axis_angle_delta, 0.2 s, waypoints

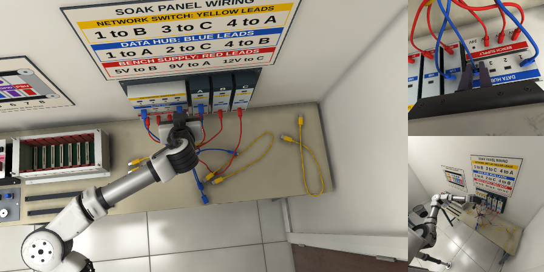R 816 -179 192, 68 -10 -73, 14 99 0, 15. Base. Camera 492 -165 1189, 24 -6 -97, -25 -97 0

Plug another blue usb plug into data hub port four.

position: 0.9 -0.1 -0.2; rotation: -0.28 -0.96 0.06 1.2; gripper: 0.0
